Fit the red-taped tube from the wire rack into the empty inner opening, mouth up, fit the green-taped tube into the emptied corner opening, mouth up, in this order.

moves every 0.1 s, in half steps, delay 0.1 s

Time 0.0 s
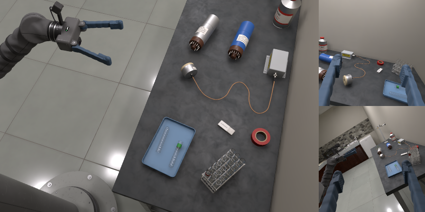C564 R447654224537507593586534463124e375715184 L463666386598507482482501402124e331707379

hold
Le487486515
Le467462539
Le452438559
Le448424568
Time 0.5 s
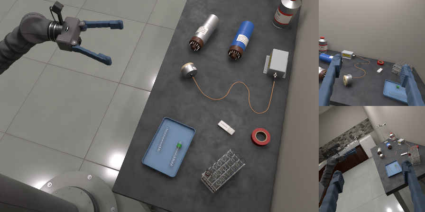C564 R447654224537507593586534463124e375715184 L463666386598507482482501402124e329705382

Le452418568
Le458414566
Le467416562
Le478438543
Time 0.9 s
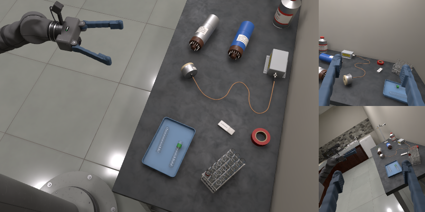C564 R447654224537507593586534463124e375715184 L463666386598507482482500402124e321691393

hold
hold
hold
hold
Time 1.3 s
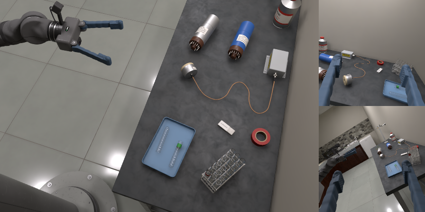C564 R447654225537507593586534463124e375715184 L463666386598507482482500402124e318683399

L504502500502504504500
L509506500504510509496e513474534
L518512501510520517500e529456557
L525516502514528525490e550454570
L535522499514536531500e571440586
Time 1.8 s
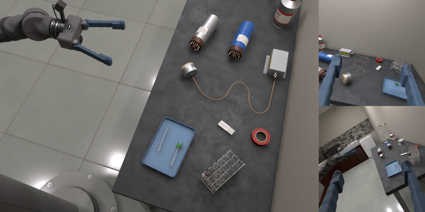C564 R447654225537507593586534463124e375715184 L464667386597510479479501402124e320680404

L542528496512542536488
L555540486505546540500
L566550476494546540486
L576564454476534533500
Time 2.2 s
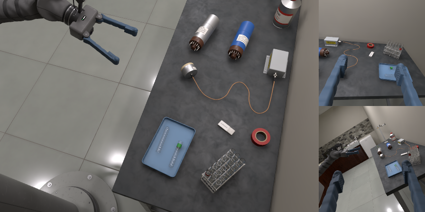C564 R447654225537507593586534463124e375715184 L471672386584532457454501411103e335668419

L581570436460516523489
L577570423449496513500
L571566415444482504489
L565560402444470497500
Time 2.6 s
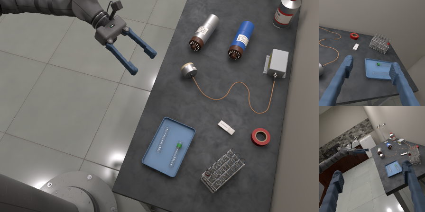C564 R447654225537507593586534463124e375715184 L485683376572534439443477421080e355662427

L561552393447464496490
L552536397458468495500
L539522412472474496500
L529514429480480496500e583456521
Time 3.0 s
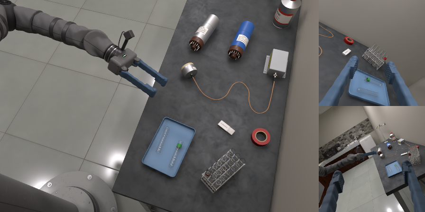C564 R447654225537507593586534463124e375715184 L496693359582516445457454423060e364674423

L525514440486482498492e576470511
L530514436489480501500e575508490
L537516419496478502500e584534472
L546518404503478505493e599550457
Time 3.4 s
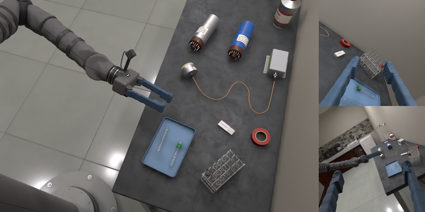C564 R447654225537507593586534463124e375715184 L501695348588509454465446423052e377670425

L554518387514478511500
L558514377525480515493
L559510369539482522500
L558508372549486526496
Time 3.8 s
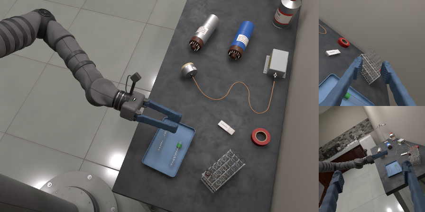C564 R447654225537507593586534463124e375715184 L510698330593514467478450416038e396679415

L554502383557490529500
L549498396560496530497
L540496415555498528500
L533494432547500525500
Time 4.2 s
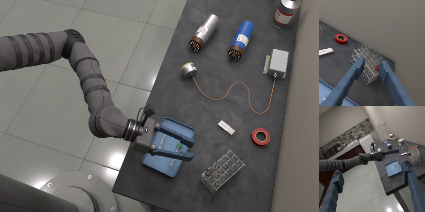C564 R447654225537507593586534463124e375715184 L519699312592533479489471405032e422683396

L522496452535500519500
L514496469526500512500
L508498483
hold
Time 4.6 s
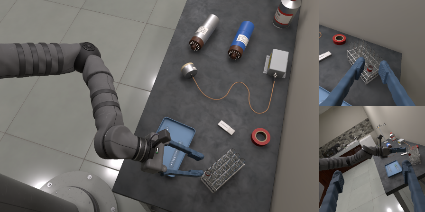C564 R447654224537507593586534463124e375715184 L524698300586550491491498400031e436680381

hold
hold
L504508500500498496497
L507516501499498487495
